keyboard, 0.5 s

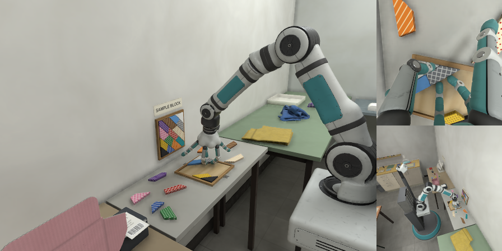R 72 516 1042, -4 98 21, 16 22 -96, 38, tips 0 -27 147, 108 -35 133, 15 22 147, -15 22 147, -109 -35 133. Base. Camera 542, -1 32 95, 100 4 0

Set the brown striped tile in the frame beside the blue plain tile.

> r19 w2 k4 x1 index 1 0 -1
